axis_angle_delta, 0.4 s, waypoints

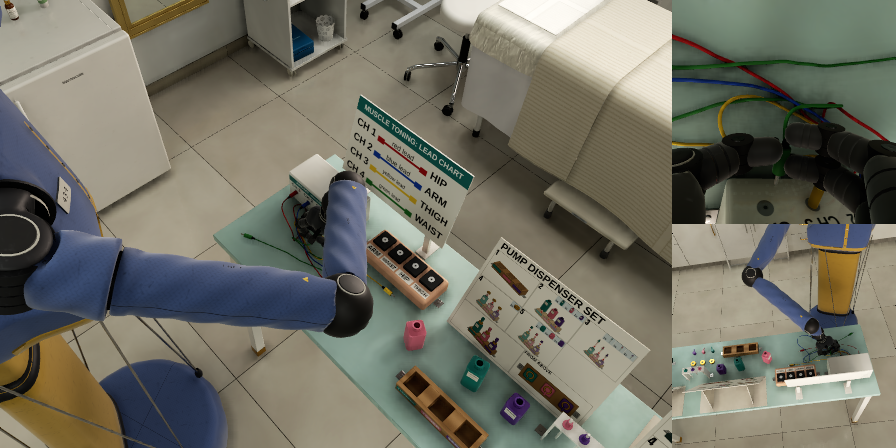R 704 68 863, -11 32 -94, -52 79 33, 1, tips 0 -13 158, 15 10 160, -15 11 160. Base. Camera 344 -920 2337, 24 55 -80, 92 -39 0

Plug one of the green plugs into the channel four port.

position: 1.6 0.4 -0.2; rotation: 0.14 0.33 -0.93 2.6; gripper: 0.0; thumb: 0.0 1.3 -0.7; index: 0.0 -1.1 -0.6; middle: 0.0 -1.2 -0.6
base: 0.0 0.0 0.0
